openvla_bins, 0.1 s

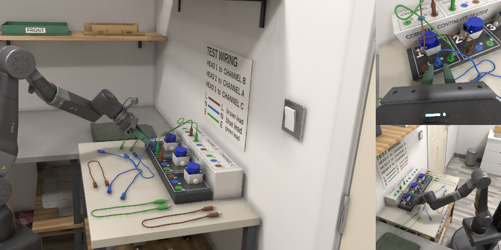R -164 59 1601, 71 68 21, -1 31 -95, 24. Base. Camera 636, 4 -95 -31

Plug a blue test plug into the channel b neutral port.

117 117 125 135 136 140 56 128 128 128
